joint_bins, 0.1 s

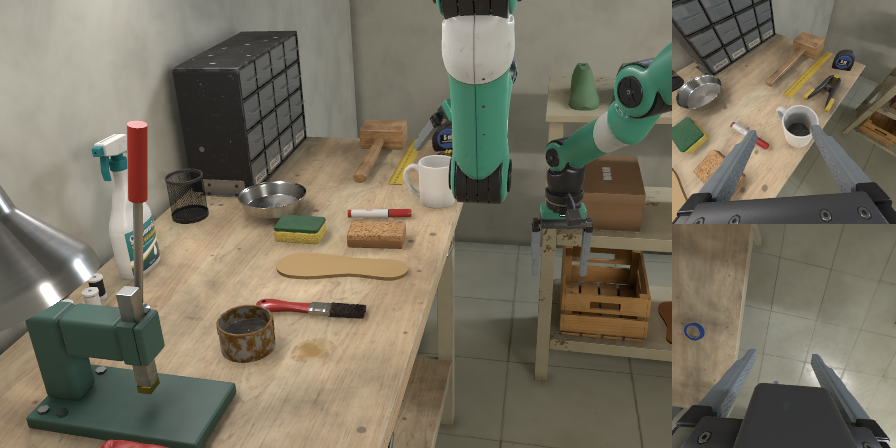R joints -34 43 12 0 -55 34, 335 25 824, 0 0 -100, 0 -100 0, 80. L joints -7 8 117 151 88 34, 426 262 1068, 58 41 -70, 58 -81 0, 80. Torso joints 434. Base. Camera -978 226 1558, 89 16 -43, 15 -99 -7

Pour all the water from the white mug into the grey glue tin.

128 128 128 128 128 128 255 127 128 132 127 132 127 254 128 128 128 128
